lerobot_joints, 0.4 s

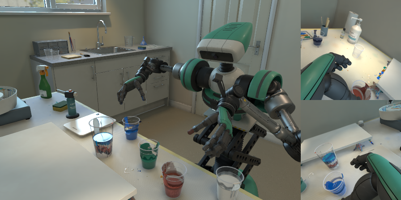R joints -31 91 63 133 -114 48 -77, 554 -219 157, 38 67 -64, 87 -49 0, 92, tips 15 -7 124, 21 101 125, 4 100 125, -13 101 121, -27 99 105. L joints 68 48 -29 120 20 -90 118, 657 249 182, 75 -37 -54, -44 -90 -1, 92, tips 15 7 125, 21 -100 125, 4 -101 126, -13 -101 121, -28 -99 105. Torso joints 106. Camera 1169 607 535, -62 -70 -35, -75 66 0
{"right_j1.pos": -31.2, "right_j2.pos": 90.9, "right_j3.pos": 63.0, "right_j4.pos": 133.3, "right_j5.pos": -114.4, "right_j6.pos": 48.3, "right_j7.pos": -77.0, "right_grip.pos": 96, "right_thumb_x.pos": 15.0, "right_thumb_y.pos": -6.8, "right_thumb_z.pos": 124.1, "right_index_x.pos": 21.0, "right_index_y.pos": 100.6, "right_index_z.pos": 125.5, "right_middle_x.pos": 3.9, "right_middle_y.pos": 100.1, "right_middle_z.pos": 124.9, "right_ring_x.pos": -12.7, "right_ring_y.pos": 100.9, "right_ring_z.pos": 121.4, "right_little_x.pos": -27.5, "right_little_y.pos": 98.6, "right_little_z.pos": 105.3, "left_j1.pos": 67.6, "left_j2.pos": 48.3, "left_j3.pos": -28.9, "left_j4.pos": 120.0, "left_j5.pos": 20.4, "left_j6.pos": -89.6, "left_j7.pos": 117.8, "left_grip.pos": 96, "left_thumb_x.pos": 14.8, "left_thumb_y.pos": 7.1, "left_thumb_z.pos": 124.5, "left_index_x.pos": 21.2, "left_index_y.pos": -99.9, "left_index_z.pos": 125.4, "left_middle_x.pos": 4.0, "left_middle_y.pos": -100.8, "left_middle_z.pos": 125.6, "left_ring_x.pos": -12.7, "left_ring_y.pos": -101.0, "left_ring_z.pos": 121.5, "left_little_x.pos": -27.6, "left_little_y.pos": -98.8, "left_little_z.pos": 105.3, "t1.pos": 106.5}

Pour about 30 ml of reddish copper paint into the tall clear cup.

{"done": true}
